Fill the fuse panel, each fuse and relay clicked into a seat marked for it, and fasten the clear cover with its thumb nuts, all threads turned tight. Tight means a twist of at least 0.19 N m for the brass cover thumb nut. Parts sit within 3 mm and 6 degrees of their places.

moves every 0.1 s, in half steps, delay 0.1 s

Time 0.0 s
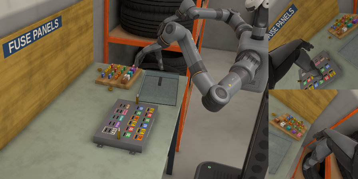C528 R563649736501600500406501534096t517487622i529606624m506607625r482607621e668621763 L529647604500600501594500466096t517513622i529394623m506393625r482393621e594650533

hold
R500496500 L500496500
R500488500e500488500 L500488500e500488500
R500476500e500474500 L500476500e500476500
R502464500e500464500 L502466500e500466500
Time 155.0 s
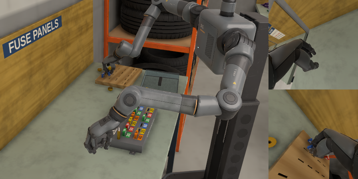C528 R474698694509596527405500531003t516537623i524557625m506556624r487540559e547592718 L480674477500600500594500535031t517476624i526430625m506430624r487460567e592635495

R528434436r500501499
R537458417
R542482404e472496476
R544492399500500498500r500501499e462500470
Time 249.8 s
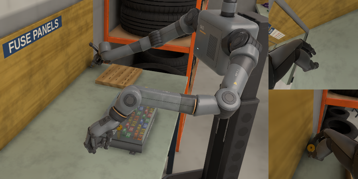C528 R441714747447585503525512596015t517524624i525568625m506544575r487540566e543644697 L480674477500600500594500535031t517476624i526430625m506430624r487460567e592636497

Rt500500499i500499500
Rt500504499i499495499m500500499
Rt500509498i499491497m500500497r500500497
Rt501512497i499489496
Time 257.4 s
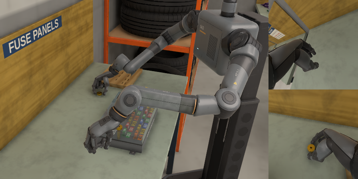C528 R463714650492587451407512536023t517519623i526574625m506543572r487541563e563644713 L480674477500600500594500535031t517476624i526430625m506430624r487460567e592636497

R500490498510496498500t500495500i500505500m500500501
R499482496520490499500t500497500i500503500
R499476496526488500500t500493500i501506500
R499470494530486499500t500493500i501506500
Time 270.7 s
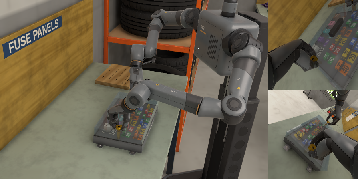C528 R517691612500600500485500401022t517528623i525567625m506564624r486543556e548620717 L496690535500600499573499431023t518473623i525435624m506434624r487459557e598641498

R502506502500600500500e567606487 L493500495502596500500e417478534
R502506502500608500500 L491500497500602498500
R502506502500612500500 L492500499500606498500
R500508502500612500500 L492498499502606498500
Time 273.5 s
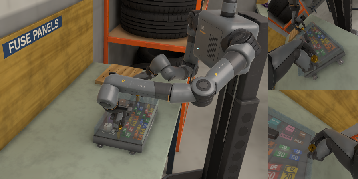C528 R517691612500600500412500548033t517521624i526573625m506569624r487542558e591675667 L495690534500600499473499404034t516478623i526428625m506428624r487460566e572631509

R500498500500396500500t500501500i500499500r500499505 L502500502500398502500t500500501
R500498498500396500500r500500504e477458614 L502502502500398502500
R500498500498396500500 L500502502500398502500
R498498500498398500500 L498500502501400504500
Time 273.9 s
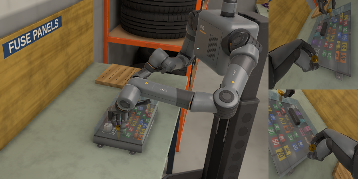C528 R517691612500600501407501463034t517522624i526572625m506572624r487540566e588669691 L496689534501600499557498418034t516479624i526428625m506428624r487460566e592635497

R498498502498400500500 L499500504501402504500
R498498502500398500500 L499502504500400502500e538552520
R498498500500398498500 L499502504498400502500
R496498499500396498500e405428524 L498500502498398502500
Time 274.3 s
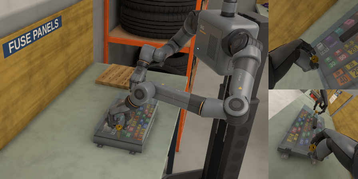C528 R518691612499600501459501409034t517522624i526572625m506572624r487540566e574654710 L496689534501600501598499479034t516479624i526428625m506428624r487460566e603642497

R494498501498396498500 L496500503498398502500
R496498501498396498500e417466476 L498502502496398503500
R498498500500396498500 L498502502496398501500t501497500i500504499m500502500
R498498498500396498500 L498500502498396500500t501494500i499507499m500505500
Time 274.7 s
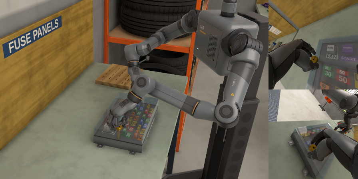C528 R517691613499600500536501407034t517522624i526572625m506572624r487540566e555642710 L495690534500600501585500553034t516478624i526428625m506428624r487460566e600655509

R498498498500396498500t500503499i500496499m500498500 L498500500498398500500
R500500498502394500500t500506499i499493499m500496500 L498502500496398499500t500498500i500504500m500505500e431504583
R500500498502396500500t500506500 L500502502496400499500t500501499i500504500m500505500
R500500498502396500500i500496500m500496500e437472430 L498498500498418500500m500499500e446498590
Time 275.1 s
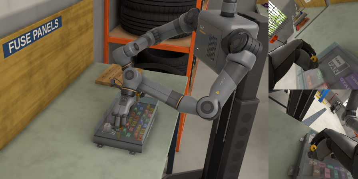C528 R517692613499600500592501460027t517525623i525567624m506570624r487540566e539640696 L495690534500600501523499597025t517475624i525434624m506433625r487460566e587659527

R500500498502396500500t499498500i500501500m500496500e440458435 L500498502498442500500i500502500m500499500e468508609
R500500500502414500500m500496500 L503502506498488498500t500494500m500503499e498514571
R500500500502440500500t500502499i500499500m500501500 L505504505499532496500t501489498i500502499m500506498r500500497
R500500498502486500500t501509498i500496499m500499499r500500499 L505502503500566498500t501486497i500505498m500508497
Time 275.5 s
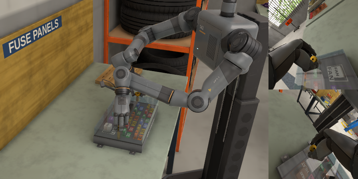C528 R517692613500600499596500528026t517524624i525567624m506566625r487540566e528634683 L494690534500600500496500600024t517474623i525435625m506433625r487460566e580661545

R500498498500530500500t501512498i500495499m500497498r500500497 L504502501500590500500r500500497
R502498502500568500500t500509499m500497499 L504500501500602500500t500488497i500506499m500507498r500500497
R502500502500592500500t500509498i500495499m500496499r500500497 L504500501500604498500i500505499r500500497e567506420
R502500500500600500500t501510498r500500497 L504502501500602498500
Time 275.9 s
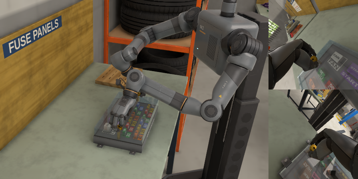C528 R517692613500600500600500498023t516527623i525566624m506567624r487540564e530635686 L494690535500600500559500581022t517473623i525436624m506434624r487460562e593665534

R502498500500602500500t502511497i500494499m500495498 L504502499500604500500r500500497
R502498500498602500500t502512497m500494498r500500497e554494576 L504502497500604500500
R500500500498604500500r500500497 L504502497502604500500
R500500500498604500500 L503502495502604500500t500487497r500499498
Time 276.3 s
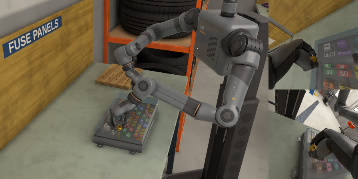C528 R517692613500600500570501429022t516528623i525566625m506567624r487540560e540635701 L495690535500600500599500516022t517473623i525437624m506434624r487460559e604662518

R498500500498604500500i499493498r500501498 L501502496500604500500
R498500498498604500500 L501502494500604500500
R498500498500602500500e570524533 L499502494502604500500r500499499
R498500500498602500500r500501499 L499502492502602498500
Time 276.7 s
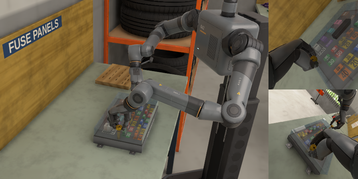C528 R517692612500600501499501400022t517528623i525566625m506567624r487541558e553634714 L496690535500600499582500443022t518473623i525436624m506434625r487459557e603651504

R498500500498604502500 L497502492502604498500
R496500501500604502500 L497502494502604500500
R496500501500604502500r500501499 L497502494502604500500
R496500501500604502500 L495502497500604500500
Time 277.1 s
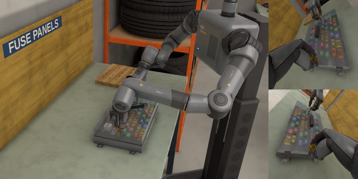C528 R517692612501600500429500429022t518528623i525566625m506567624r487542557e570649713 L496690534500600500519500402021t518472623i525436624m506434625r487458557e587641503

R496500501500604500500 L495500497500604500500
R494500503500604500500 L494500499500604500500t498489497r500499500
R494500503502602502500 L494500501500604498500
R497500505502602502500e507544385 L494500501498602498500
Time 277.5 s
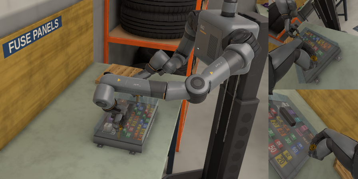C528 R517692612501600499400501501022t518528623i525566625m506566624r486543556e581667693 L496690533500600501444500417021t517472623i525436624m506433625r486457557e568631515

R497500505500600500500t500510498i500494499m500497499e512534378 L494498503498600500500t499491498i500505499m500506498
R497500505502582500500t500504499i500498499m500499499 L494498503500586500500t500497499i500502499m500503499e467472554
R499500504502560500500t500501500i500501500m500501500e520508413 L496498503500564500500t501500500i500499500m500499500
R499500504502532500500t500499500i500502500m500502500 L497498505498536500500t501501500i500499500
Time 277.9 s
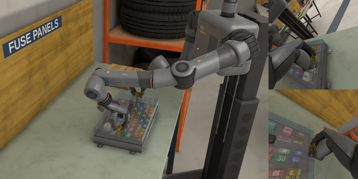C528 R517692612500600500422500563023t518526624i525565624m506566624r486543556e584675668 L495690533500600501405500469023t517473623i525435624m506432625r486457557e556624529

R501500504500510500500i500503500m500503500e510502478 L499498504t500502500i500498500m500499500e495490507
Rt500499499i500503500m500503500 Lt500503500i500498500m500498500
Rt500498499i500504500m500504500 Lt499504500i500496500m500496500
Lt500503500
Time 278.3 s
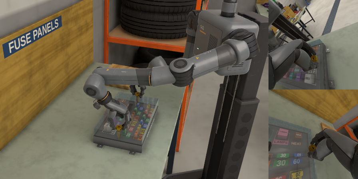C528 R517692612500600500429500570029t518523624i526569625m506569624r486543556e587675661 L495690533500600500402500479028t517475623i525432625m506430625r486457557e555622531

Rt500498500 Li500497500
Rt500499500 L502500498r500501502
L504500497r500502506
Ri500501500r500499504 Lt500501500i500499500r500503507
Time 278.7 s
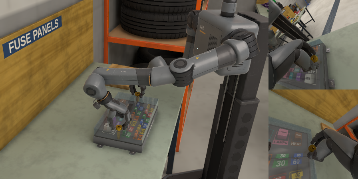C528 R517692612500600500428500570033t518521623i526571625m506571624r486543556e587675661 L495690533500600500402500480033t517477623i526429625m506427625r487458558e555622531

Rt499500500r500499505 Lr500502506
Rr500500506 Lr500500504
Rm500501501r500499506 Lr500500503
R500500500502490500500r500499505 L500498500500490500500
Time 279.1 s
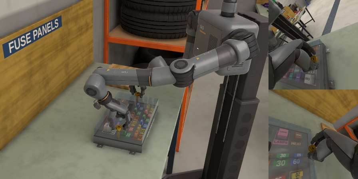C528 R517692612500600500428500570034t517521623i526572625m506571624r487542561e587675661 L495690533500600500402500480034t517478623i526428625m506427625r487460564e555622530

R500498500502470500500 L500498500500470500500e500490490
R500498500500446500500r500499502 L502500500500446500500
R500498500500420500500 L502498500500420500500
R502498500500404500500r500500501e495478614 L502498502500404500500e545516421
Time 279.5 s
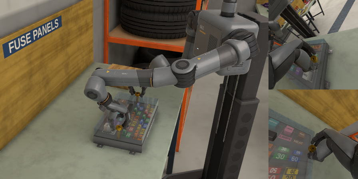C528 R516692612500600500411500545034t517521623i526572625m506572625r487540566e587675668 L496690533500600500413500451034t517478623i526428625m506427625r487460566e556622527

R504496499500398500500 L502498500500398502500
R502496500500396500500 L502498500500398502500
R502496500498396500500 L502498500500398502500
R502498500498398498500e458432600 L502498502500398502500
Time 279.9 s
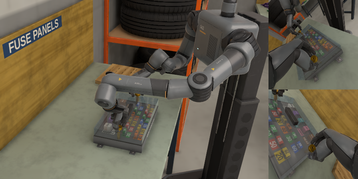C528 R517691612500600501405500469034t517521623i526572625m506572625r487540567e585668692 L496690533500600499471499404034t517478623i526428625m506427625r487460566e569626510

R500498500500398498500 L500498502500398502500
R498498502498398500500 L500500502502400502500
R498498502498400500500 L500502502501400504500
R498498500500402498500 L500502502498402502500e573520475
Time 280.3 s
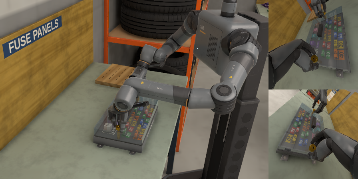C528 R517691612500600501445501416034t517521623i526572625m506572625r487540567e572652711 L496690534501600499538499407034t517478623i526428625m506427625r487460566e588630496

R498498500500404498500e417440504 L499500504500404502500e563550499
R496498501498404498500 L497500505501404504500e551562516
R496498501500400498500 L499500504499402504500
R498498500500398498500 L498498502499398504500
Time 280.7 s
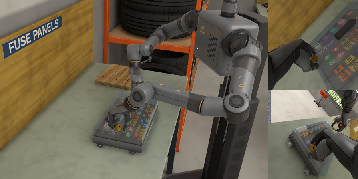C528 R517691613499600501525501403034t517521623i526572625m506572625r487540567e555638713 L496690534501600500594499466034t517478623i526428625m506427625r487460566e602638495

R500500498500398498500 L496500503498398502500
R498500498500396500500t500503501i500496500m500495500 L496500503496398503500
R498500498502396500500t500504501i500495500m500494500 L498500500496396501500
R500500500502398498500t500504500m500494500 L498500500498398500500t500497500i500504500m500505499
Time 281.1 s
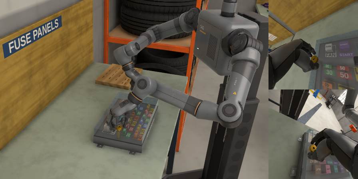C528 R517692613499600499586501449031t517522624i526570625m506570625r487540567e540637700 L495690534500600501591499541034t517478623i526428625m506427625r487460566e602652505

R500500498502396500500t500505500i500495500m500494500 L498500502498398500500t500496500i500505500m500506499
R498500498502402500500t500505500i500495500m500499500e456484432 L498500502496398501500i500505500m500506500e433516582
R498500500502422500500t499500500i500495500 L500500502496398501500t500501500i500505500m500505500
R500502500502454500500t500502499i500499500m500497499 L500500502496406499500i500505500m500505500
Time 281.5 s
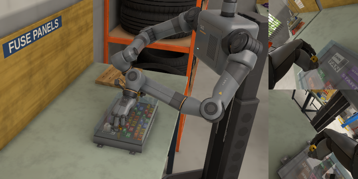C528 R517692612500600499598500521024t517526624i525565625m506566625r487540567e530635684 L495690534499600501536499593027t517476623i525433625m506433625r487460566e589658522

R500502500502496500500t501507498i500498499m500494498r500500498 L496496503498430500500i500505500m500505500e454502589
R500500500500528500500t501511498i500497499m500493498r500500497 L498498502498450500500t500497499i500501499m500502499e474512608
R500500500500558502500t501511498i500496499 L503502506498486498500t500491499i500502499m500504498r500500498e497516576
R500500502500586500500i500495499r500500497 L505502507497526496500t501486498i500504499m500506497r500500497
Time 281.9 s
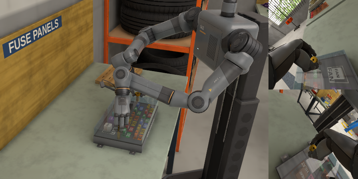C528 R517692612500600500598500518022t517526624i525565625m506565625r487540565e528635682 L494690533499600501489499599025t517477623i525436624m506435625r487460566e580660542

R500500500498600500500t501511497i500494498m500493497r500500497 L503500504500562498500t501488498i500505499
R500500500500602500500t501512497m500492497 L502500502500588498500t500489498i499508498m500509497r500500497
R500500500500602500500i499493498r500500497 L503502504500600500500r500500497
R500500500498604500500 L504502501500602500500e570508421
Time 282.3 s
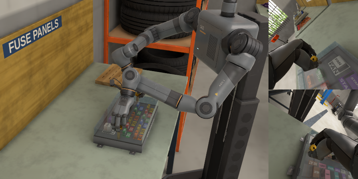C528 R517692612500600500589500455022t517527624i525565624m506565625r487540562e536636696 L495690534500600500530500595022t517474623i525436625m506435625r487460563e588664538

R498500502498604500500r500500497 L504502501500602498500t501488497i500506498r500500497
R498500502500604500500r500501497 L504502501500604498500
R498500502500604502500 L504502501502604498500
R498500502498602502500 L504502499502604500500t500488497m500507497r500499498e531462422
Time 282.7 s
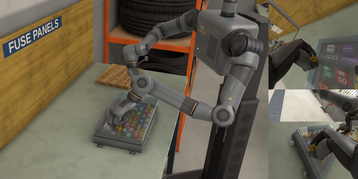C528 R517692612501600501522501403021t517527623i525565625m506566625r487541558e550636711 L495690535500600500592500539022t518474623i525436624m506435625r487460559e601664522

R498500500498602500500r500501499 L504502497500604500500
R498500500498602500500e583574490 L504502497500604500500
R498500502500604502500 L503502495502604498500i499507498m500508497r500499499
R498500502500606502500 L503502493502604498500
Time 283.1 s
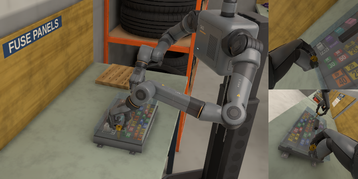C528 R517692612501600500449500414021t517528623i525566625m506566625r487542557e565644715 L496690535500600500593500463022t517473623i525436624m506435625r487459558e605654506

R496500503500606502500 L503502493502602500500e445456487
R496500503502604502500 L501502494502602500500t500489497r500499499
R496500503502604500500 L501502494500604500500
R496500503500604500500 L499502494500604500500
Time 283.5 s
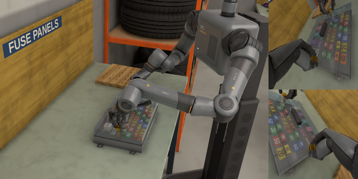C528 R517692612500600500403500477021t518527624i525566625m506565625r487542557e580664699 L496690534500600500541500409022t517473623i525436624m506434625r486458557e593643502

R499500504502602502500e509544389 L499500496500604498500
R499500504502600502500t500512497i500494498m500494498r500501500e510532381 L499500496500604498500
R499500504502586500500t500505499i500497499m500498499 L497500496500604498500
R501500504502566500500t500501500i500501500m500501500r500499500e512510413 L497500496500604498500
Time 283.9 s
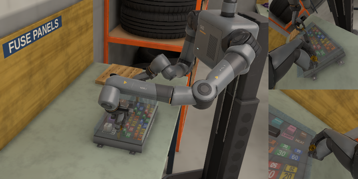C528 R517692612500600499414500551022t518526624i525565624m506564625r486543557e585674674 L496690534500600501465500406022t517473623i525436624m506434625r486457556e574635510

R501500504502538500500t500499500i500502500m500502500r500499500 L498500498498602500500
R498502502500514500500t500499500i500502500m500502500 L498498498498604500500t500491498
Rt500499500i500502500m500503500 L498498498498588498500t500496499i500503499m500504499e461466557
R500502500t500497500i500504500m500504500 L496498501498568498500t500499500i500499500m500499500
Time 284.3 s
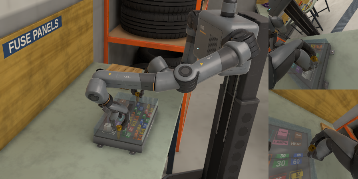C528 R517692612500600500429500570027t518523624i525567625m506566625r487542557e587675661 L496691533500600501410500456022t516474623i525436624m506435625r486457556e558626526

Rt499497499i500505500m500506500r500499504 L496498501500540500500t501500500i500498500
Rt499497499r500499505 L498498500500516500500t500501500i500498500m500498500
Rr500499505 Lt500502500i500498500m500498500
Rt499498500r500500506 Lt500504500i500496500m500496500
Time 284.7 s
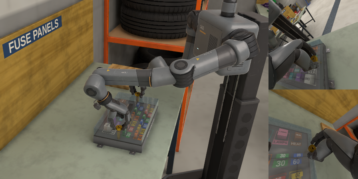C528 R517692612500600500429500570034t517521623i526572625m506572625r487541561e587675661 L495691533500600500402500479026t517475623i525433624m506432625r486457556e555623531

Rt499498500r500499505
Lt500502500i500496500m500496500r500501502
R500500500500494500500r500500502 L500500500500494500500m500498499r500501505
R500498500500474500500t500502500i500499500m500499500 L500498500500474500500r500501505e502494489
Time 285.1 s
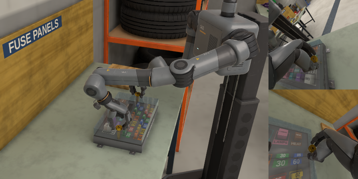C528 R517692612500600500428500569036t517519623i526572625m506572625r487540566e587675661 L495690533500600500402500479033t517478623i526429624m506428625r487458557e555623531

R500498500500450500500t500507500i500497500m500497499r500500499 L502498500500450500500r500501505
R500498500500424500500t501512498i500495499m500495498r500500497 L502498500500424500500r500501505
R500498500500406500500t500500501i500501500m500501500r500500499 L504500499500406500500m500501500r500501505
R502496500500400500500r500500501 L504498499500400502500e560528411
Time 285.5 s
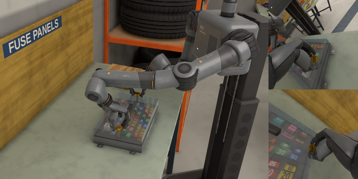C528 R517692612500600500405500531027t517525623i526569624m506569623r487540565e587674673 L495690533500600500421500438034t517478623i526428625m506427624r487459564e558624525

R500496502500398500500r500500502 L502498500500398502500
R500496500500396500500e472442612 L502498500500398500500
R500496500498398500500 L502500500500398502500
R500498502498398500500 L500500502500398502500
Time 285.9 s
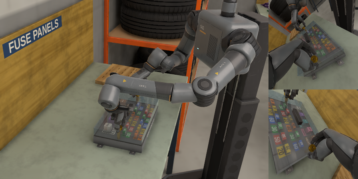C528 R517692612500600501407501464034t517521624i526572625m506572624r487540566e583665697 L496690534500600499477499403034t517478623i526428625m506428624r487460566e573630508

R500498502498396500500 L500500502500398502500e592516444
R498498500498396500500 L500500500500398502500
R496498501500400500500 L500502502500398502500
R496498501500402498500e416434506 L501502504501402504500
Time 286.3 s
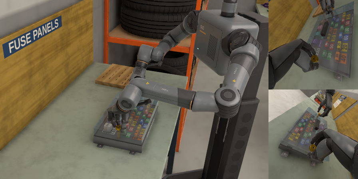C528 R517692612499600501469501405034t517521624i526572625m506572624r487540566e568647713 L496690534501600499560498420034t517478623i526428625m506428624r487460566e592634496

R498498500500402498500 L501500504501404504500e551536501
R498496500500400498500 L499500504498402502500
R496496501500398498500 L499500504498398502500
R498498498500398498500 L496500503498396502500
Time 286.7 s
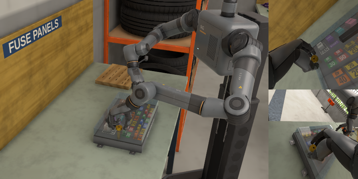C528 R517692613499600501542501409034t517521624i526572625m506572624r487540566e551637711 L496690534501600500598499482034t517478623i526428625m506428624r487460566e603641496

R498500498500398498500t500506499i500497500m500497500 L496500503498398502500
R498500500502396500500t500507499i500496500m500495500 L498500502496398503500
R500500500502396500500t500507500i500495500 L500502500496398501500t500498500i500503500m500503500
R500500498502396500500t500504500i500495500m500495500 L498502500496398501500t500496500i500504500m500504500
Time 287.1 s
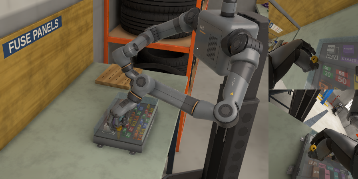C528 R517692613499600500594501465026t517526623i526569625m506569624r487540566e537637696 L495690534500600501582499557034t517478623i526428625m506428624r487460566e599654508

R500500498502402500500t500499500i500495500m500498500e456484432 L498500502498398500500i500504500m500504500e435518582
R500502498502420500500i500495500m500501500 L500500502498398500500t500501500i500504500m500504500
R500502498502448500500i500495500m500501500 L500500500496404499500i500504500m500504500
R500500498502490500500t500505499i500499499m500498499 L498498502498426500500i500504500m500504500e452502587
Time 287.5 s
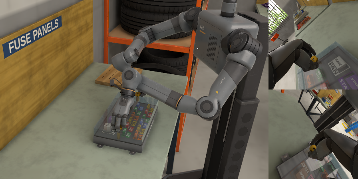C528 R517692613500600499596500529025t517524624i525564625m506567625r487540566e528634683 L495690534499600501520499598027t517476623i525433625m506433624r487460566e586658526

R500500498502524500500t500511498i500498499m500495499r500500498 L498498502498448500500i500505500m500504500e474512608
R500500500500556500500t501516497i500495498m500493498r500500497 L503502504497482496500i500505500m500500499e498516582
R502500500498584500500i499493498 L505504507497522496500i500505500m500500499
R502500500500598500500t501513497m500493498r500500497 L505502505500558498500t500496500i500502499m500503499
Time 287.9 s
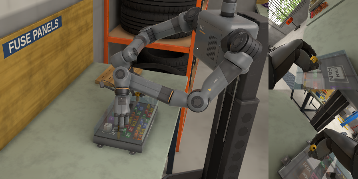C528 R517692613500600500600500503022t517527624i525565625m506566625r487540564e529635685 L494690534500600500493500600026t517478623i525436625m506434625r487460566e580660544

R502500500500602500500r500500497 L505502503500586500500t501491499i500505498m500506499r500500498
R500502500498602500500 L503502504500600500500t501487497i499507497m500508498r500500497
R500502500498602500500r500500497 L503502504500604498500e568508422
R498502500498602500500 L503502504500604498500t500488498i499508498m500507498r500500497
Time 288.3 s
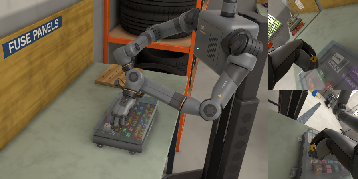C528 R517692613500600500574500432022t517527624i525565625m506566625r487540561e539636700 L495690534500600500554500584022t517475623i525436625m506436624r487460564e592665534

R498502500500602500500 L504502501502604498500r500500497
R498502500500600500500r500501498 L504502501502604498500
R496502501498600502500 L504502501500604500500t500489497r500500497e533462421
R496502501498602502500 L504502499500604500500
